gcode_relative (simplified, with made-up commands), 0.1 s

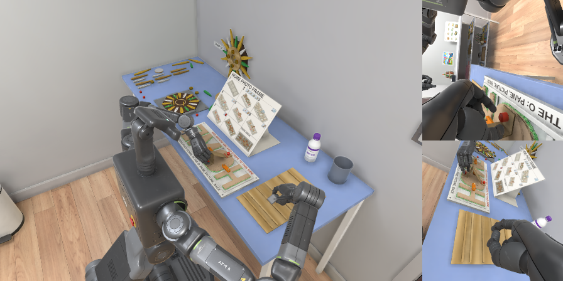R 402 -291 205, 0 0 -100, 42 91 0, 0, tips 33 78 94, 29 109 121, 5 40 64, -10 38 59, -22 38 55. L 359 184 60, 52 -29 -80, 49 87 0, 12, tips 15 -27 124, 15 -66 126, 6 -43 73, -10 -41 65, -22 -39 59. Base. Camera -142 -688 1068, 39 65 -66, 86 -51 0

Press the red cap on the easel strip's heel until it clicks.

T2 G91 G1 X2.6 Y7.5 Z0.9 A1.0 B1.7 C0.0 S12.7
